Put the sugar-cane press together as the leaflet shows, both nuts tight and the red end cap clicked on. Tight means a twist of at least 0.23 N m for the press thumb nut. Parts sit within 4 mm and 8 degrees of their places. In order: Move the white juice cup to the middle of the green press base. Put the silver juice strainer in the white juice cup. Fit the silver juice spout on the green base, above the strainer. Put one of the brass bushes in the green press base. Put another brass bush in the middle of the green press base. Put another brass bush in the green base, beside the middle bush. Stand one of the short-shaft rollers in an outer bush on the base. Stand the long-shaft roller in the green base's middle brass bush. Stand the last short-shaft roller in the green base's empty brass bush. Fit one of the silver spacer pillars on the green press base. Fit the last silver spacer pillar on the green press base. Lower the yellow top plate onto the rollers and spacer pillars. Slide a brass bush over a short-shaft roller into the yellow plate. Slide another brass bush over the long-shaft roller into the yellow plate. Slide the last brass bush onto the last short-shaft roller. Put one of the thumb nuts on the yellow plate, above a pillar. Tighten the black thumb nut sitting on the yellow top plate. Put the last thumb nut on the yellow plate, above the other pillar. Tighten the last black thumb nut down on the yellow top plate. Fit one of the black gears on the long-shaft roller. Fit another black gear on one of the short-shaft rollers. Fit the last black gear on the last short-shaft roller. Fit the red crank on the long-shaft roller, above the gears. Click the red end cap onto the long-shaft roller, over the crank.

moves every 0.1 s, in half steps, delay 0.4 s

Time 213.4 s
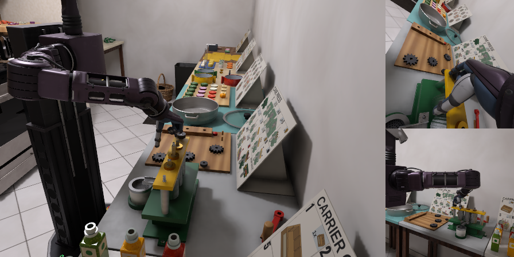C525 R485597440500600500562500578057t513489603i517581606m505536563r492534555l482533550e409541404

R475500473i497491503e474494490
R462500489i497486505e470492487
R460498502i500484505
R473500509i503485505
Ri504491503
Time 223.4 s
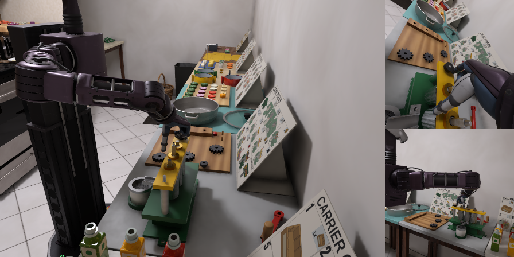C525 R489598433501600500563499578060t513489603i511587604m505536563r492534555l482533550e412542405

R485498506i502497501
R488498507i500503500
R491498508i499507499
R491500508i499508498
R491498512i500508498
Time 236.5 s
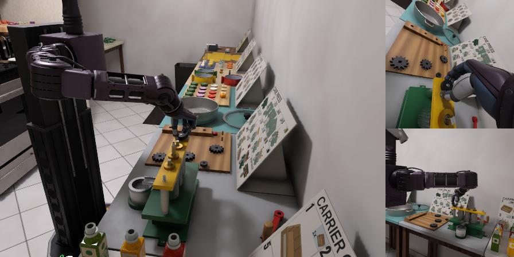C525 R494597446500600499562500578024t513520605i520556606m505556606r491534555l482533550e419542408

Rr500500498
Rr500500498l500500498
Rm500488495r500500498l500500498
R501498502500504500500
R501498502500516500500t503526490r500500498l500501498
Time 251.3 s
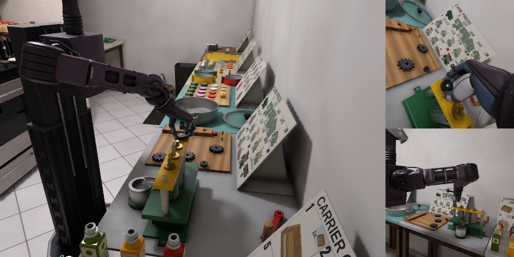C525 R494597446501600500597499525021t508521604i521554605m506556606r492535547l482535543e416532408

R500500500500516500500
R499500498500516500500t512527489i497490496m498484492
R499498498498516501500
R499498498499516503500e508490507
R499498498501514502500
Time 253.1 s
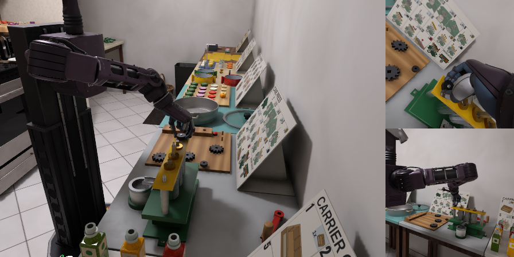C525 R494597447501600500599499490022t512521604i520554605m505557606r492536547l482535543e419532410

Ri500504500m500502499r500498505l500499503
Rr500500503
R499500503t500501500r500500503l500500501
Rr500500502l500500501
Rm501500500l500500501
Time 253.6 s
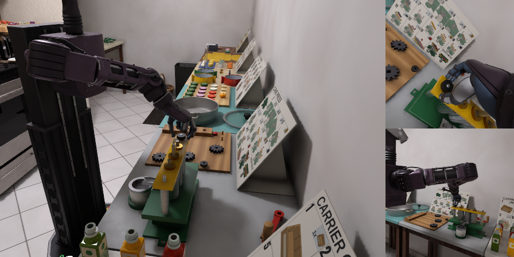C525 R494597446500600500599500489039t513513604i520565605m505566605r492535550l482533545e419532410

R499498503r500500502l500500501
R499494503r500499502l501499503
R499492503
R499494503
hold
hold
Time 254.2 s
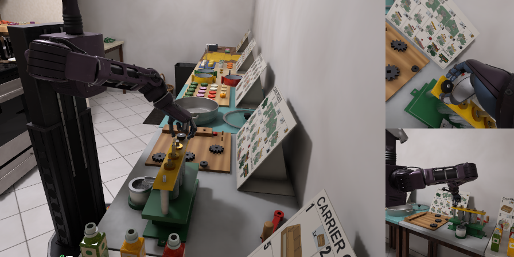C525 R494597447500600500599500489038t513514604i520565605m505565605r492534554l482533547e419532410

hold
Rt500497501i499503501m499496499
Rt500490502i497511502m499486491
Rt500482501i495516501m499475475
Rt500480498i495519498m500478466
Rt500485497i495513497m501484467
hold
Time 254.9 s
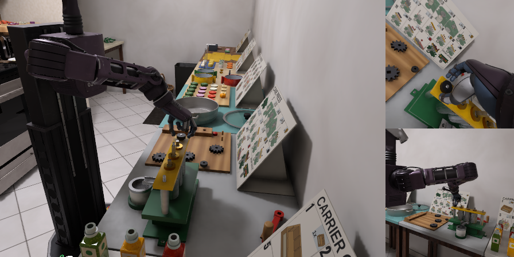C525 R494596447500600500599500489040t513512605i520567606m505563604r492533556l482532550e419532410

hold
Rm500499497
hold
R503496505t500511501i500494501
R511488515t500517501i500489501
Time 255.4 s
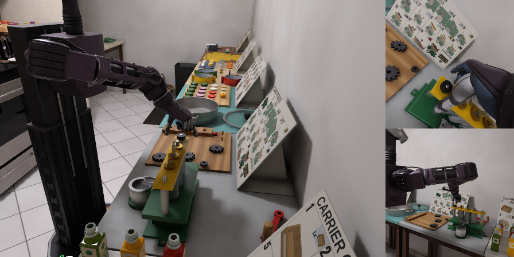C525 R494596447500600500599500489060t513490603i513588604m505537564r492533556l482532550e419532410

R523488528500504500500t500515501i500488501
R546508552500510500500t500513500i500487500
R563534570498516501500t500507500i500489500e586518559
R567562575498520501500t500505500i500495500e592536570
R561582567499524498500i500499500e584556572
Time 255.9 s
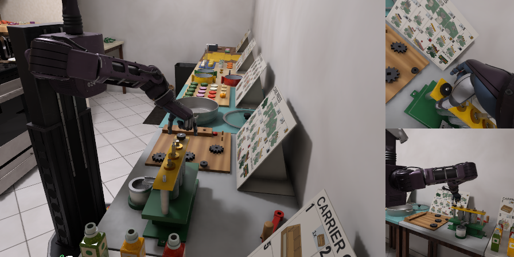C525 R496595449500600500599500488041t513504604i513578605m505536563r492533556l482532550e422531412

R547598554499524498500t500509499i500492499m500500499r500501498l500501499e567568566
R535606542499522498500t501500500i500498500m500501500r500500499l500501500e555576561
R522600527499518498500t501510499i501488499m500500499r500500499l500500499e534572548
R512586516499512498500t500496500i500503500m500500501r500500501l500500501e519566533
R505562509499508498500e506546519
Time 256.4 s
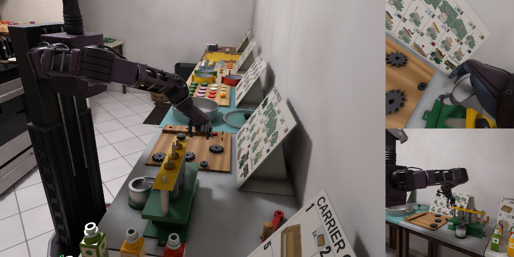C525 R510609464499600500596501473029t512511604i513569605m505536562r492533556l482532550e439538426

R500540504e505530513
R498516501e499510503
R498506501e501504502
hold
hold
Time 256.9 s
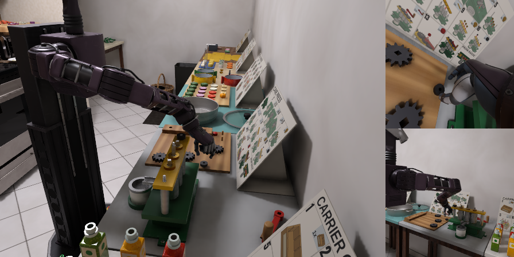C525 R515630469500600500592500461026t513513604i513566605m505537563r492534556l482533550e448555437

hold
hold
R499508503
R497520502502502499500
R497524502
R498522501
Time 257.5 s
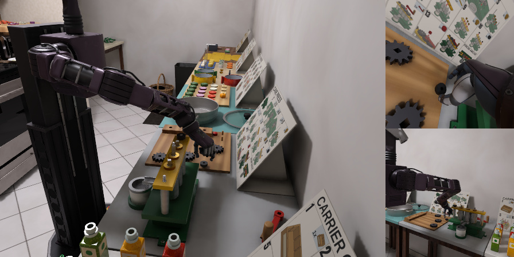C525 R515632469500600499592500461028t513512604i513567605m505537563r492534556l482533550e448556438

R499518503
R499512503t500507500i500494500
R499506503t500513500i500488500
R499502503
Rt500502500i500497500
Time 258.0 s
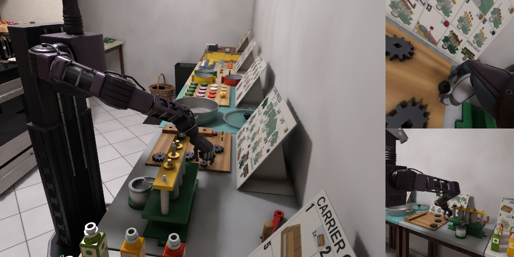C525 R515637469500600500592500460028t513512604i513567605m505537563r492534556l482533550e448560439

R498500501t500503499i500496499m500500499r500500499l500500499
Rt501509498i501490498m500500497r500500497l500500498
Rt502513497i502487497
Rt501513497m500500497l501500498
Rt501515496i502486496m500500497r500500498l501500498
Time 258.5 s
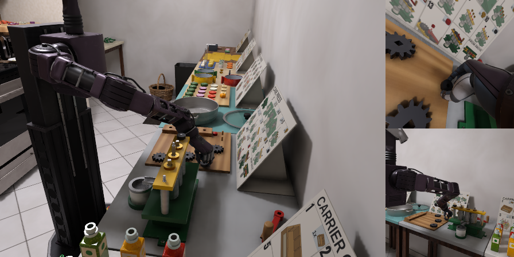C525 R515638469500600500592500460014t513521604i513558605m505537562r492534555l482533550e448561439

Rr500500498
Rm500500497r500500498l500500498
R499496503r500500498l500500498
R499476503500498500500
R498450501500496500500m500500498r499500498l500500498
R496418493500492500500e491436473
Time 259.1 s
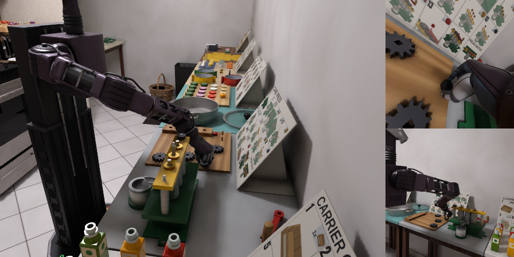C525 R515638469500600500592500460013t513522604i513557605m505537558r492534552l483533547e448561439

R492392486500488500500e487418464
R488382475500482500500m500501498r500501499l500501499e468414451
R482382464500478500500e455420445
R478384448500476500500e445422444
R473394435500474500500
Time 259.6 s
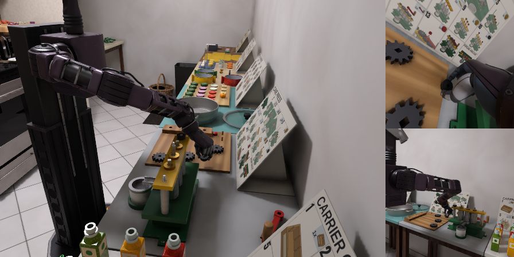C525 R515626468500600500593500464013t513522604i513557605m505537555r492534549l482533544e446549434

R467406422500472500500r500501499l500501499
R464416412501472502500
R460428405499470503500
R459438399498470501500
R459452395500470500500
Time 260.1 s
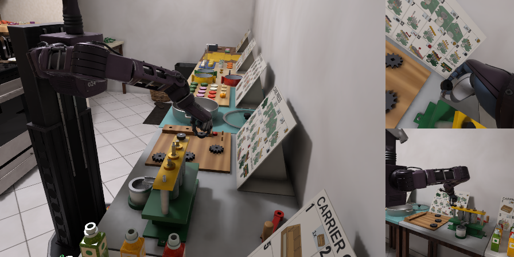C525 R510599457501600500598499481013t512522604i513557605m505538553r492534548l482534543e435534422

R456462389500470500500e429514464
R454476386498472501500e440520472
R454484386498474501500e451526477
R454500386500476500500e461530483
R456514389500478500500
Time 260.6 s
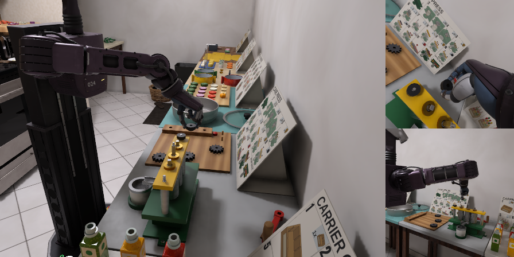C525 R500581431501600500600499508013t512522604i513557605m505538553r492535547l482535543e414530408

R462530404498482501500
R469538425498488501500
R481538458498492501500
R490530483
R496518497497498499500t502514496r500501500
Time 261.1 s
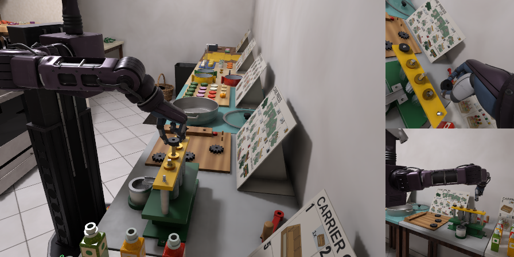C525 R488580398501600501595499531013t512522604i513557605m505538553r492535547l482535543e401538402

hold
hold
hold
hold
hold
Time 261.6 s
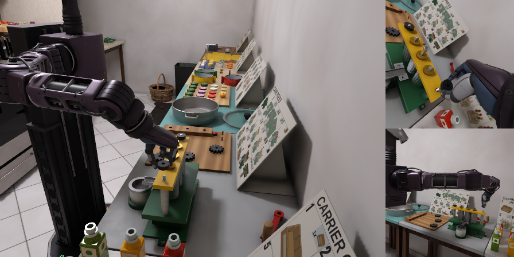C525 R485588389501600500593499536013t513522604i513557605m505538553r492536547l482535543e401542401

hold
R499500503
R501506502
R501510502
R501510502
R500508504501500502500
R500510504
R500510504
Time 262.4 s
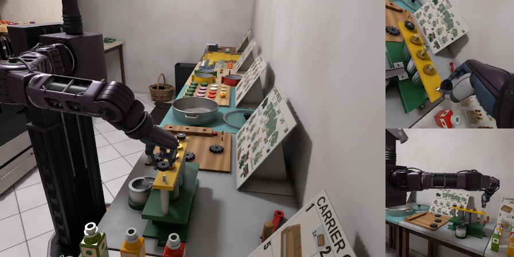C525 R485589389501600500593499536013t513522604i513557605m505538553r492536547l482535543e402542401

R501510502
R499508503
R499504503
R499502503
R499502503
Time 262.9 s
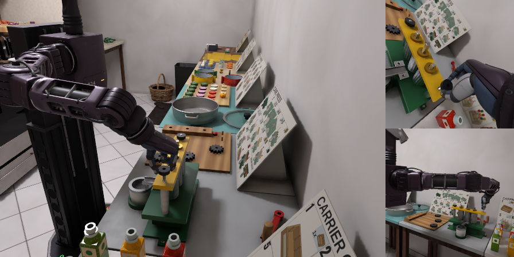C525 R485592389500600501593500536013t513522604i513557605m505538553r492536547l482535543e402544402

R499504503
R499504503
R499506503
R499508503
R499510503
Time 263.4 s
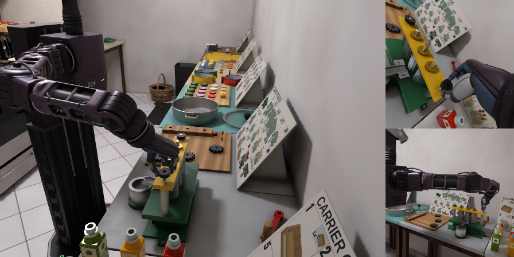C525 R485593389500600501593500536013t513522604i513557605m505538553r492536547l482535543e403545402

R499508503
hold
hold
R499502503500524500500
R499502503500550500500e471476493
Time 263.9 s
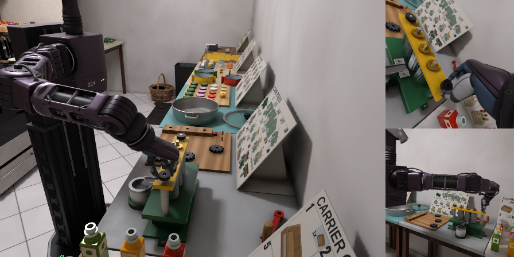C525 R485596389500600501593500536013t513522604i513557605m505538553r492536547l482535543e403546402

R499500503498570501500
R499502503498580501500
R499502503500584500500
R499502503502584499500e501484502
R499502503500584500500
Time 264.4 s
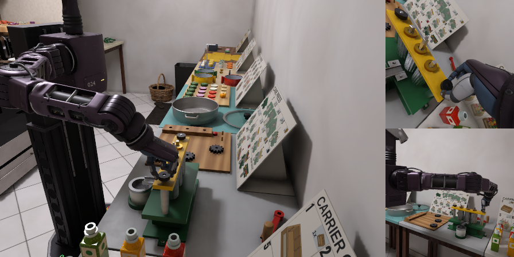C525 R485596389500600501599500514013t513522604i513557605m505538553r492536547l482535543e399542401

R499502503498586501500
R499500503498580501500
R499500503500570500500t503512497i501488497
R499500503500546500500t501506499i500494499
R501500502498520501500t500499500i500501500
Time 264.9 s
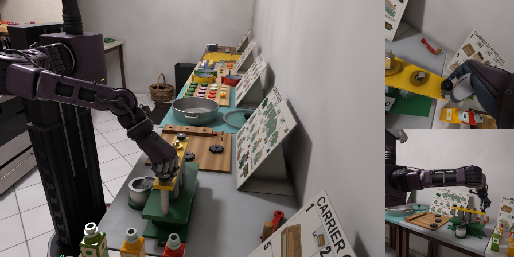C525 R485596389500600501586501450013t512522604i513557605m505538553r492536547l482535543e399537401

R499500503t500497500i501503500
R496502505t500496500i500505500
R495502507500492500500t500487500i500514500m500499503r500500501l500499501
R495500507500478500500t500476500i499524500m500500505r500500503l500498504
R495500507500466500500t501476500i500525499m500500505r500499504l500499503
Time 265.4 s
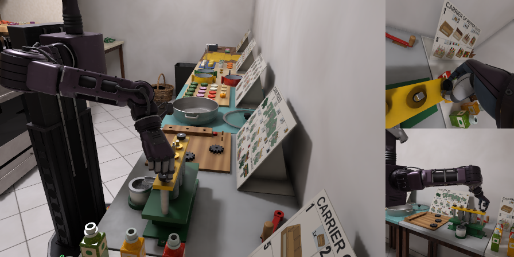C525 R485596389500600500552500414015t512520604i513558605m505538553r492536547l482535543e406536403

R492500507500458500500t501481499m500500505r500497504l501498503
R492500507500452500500m500500504r500498504l501499504
R491498505500448500500m500499504r500499504e468500493
R491498500500444500500
R491498500502442499500
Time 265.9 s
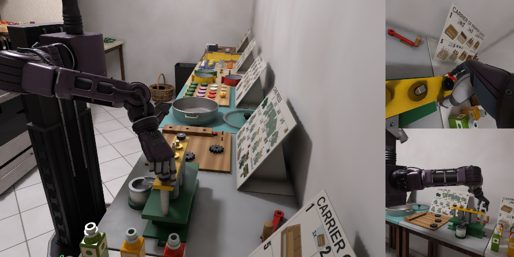C525 R484597390500600500566500425054t512495605i513586605m505537558r492535551l481534546e401537402

R490500499502442499500l500500501
R491500496500442500500
R491500496500442500500
R492500493500442500500
R492500493499446498500
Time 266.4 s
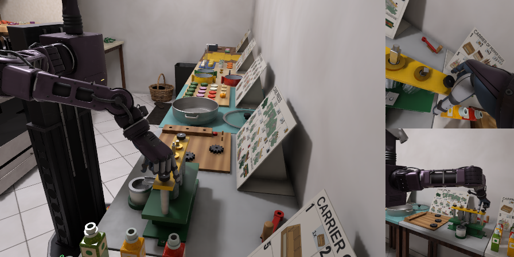C525 R482597391500600500592501460060t513490603i513589604m505536562r492534555l482532549e395538400

R494500494499450498500
R495500496500456500500
R495500496500464500500
R491500484500476500500
R486500467
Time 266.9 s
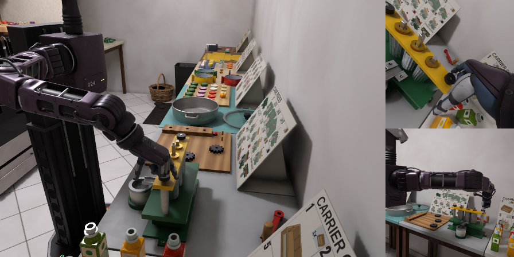C525 R480597388500600500599500514060t513490603i513589604m505536562r492534555l482532550e394544400

R477500467498498501500
R464500477i499497501
R457500497i499495502
R459500516
R473498534i503495503
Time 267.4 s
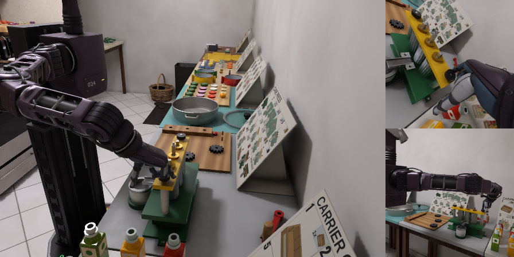C525 R479597384500600501593500536062t513490603i514592603m505536562r492534555l482532550e398546400

R491498549i505496502e479490500
R513500548i506500501e504492500
R531500531e524492502
R539502508i503508498
R539500487i500509497
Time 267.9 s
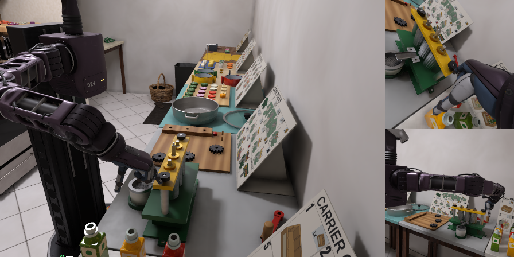C525 R470597382500600500594499534059t513490603i509586604m505536562r492534555l482532550e389546399

R524500473i498509497
R507500459i496508497
R486502462i495504498
R468502472i495499500
R460500495i497495502
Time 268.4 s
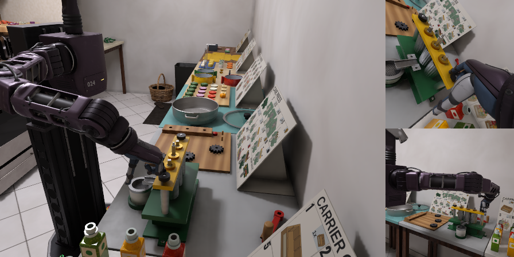C525 R477597388500600500593500537059t513489603i519586605m505536562r492534555l482532550e396545400

R459498514i499492503
R469498522i502491504
Ri505491504
Ri505492504
Ri505497502
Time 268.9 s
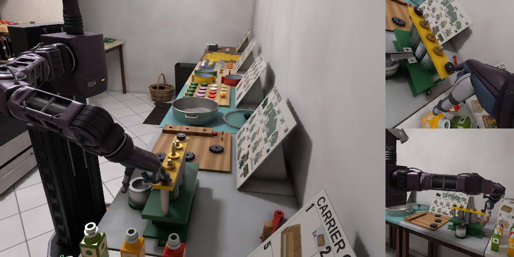C525 R473597381500600500593500536064t513489603i508596600m505536562r492534555l482532550e391546399

Ri505500501
R500502509i504502500
R502500524i503504499
R511498533i501505498
R526498529i500506498
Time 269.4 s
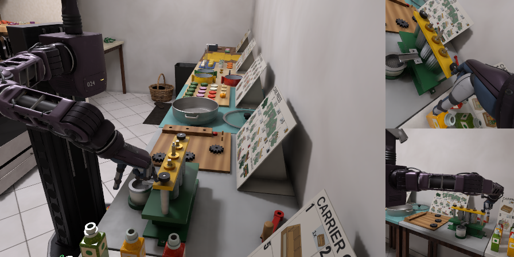C525 R470597383500600500594500535058t513489603i512584605m505536562r492534555l482532550e389546399

R537498516i500509497
R539498496i500511496
R530498476i499511496
R512500464i497509496
R493500463i496505497
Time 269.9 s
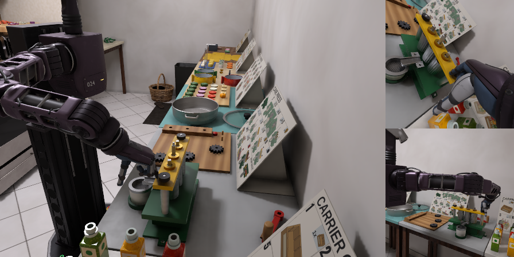C525 R473597388499600500593500536057t513489603i516582606m505536562r492534555l482532550e392546399

R473500472i496501499
R461500488i496497501
R458500507i497495502
R466498526i500493503
R482498542i503493504
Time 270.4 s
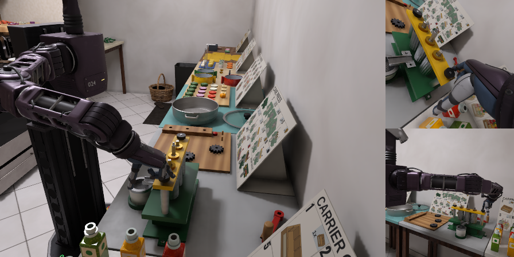C525 R477597383500600500593500537064t513489603i515596601m505536562r492534555l482532550e396547400

R501498555i504493504
R524502551i504498501
R541500523i504505499
R543502494i503512497
R531504473i501515496
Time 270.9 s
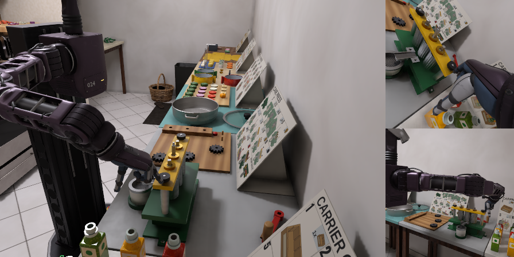C525 R470597382501600500594499533060t513489603i508588603m505536562r492534555l482532550e388546399

R512502461i499513495
R492500461i498507497
R474500471i497502499
R463500487i497498500
R458500507i496494502
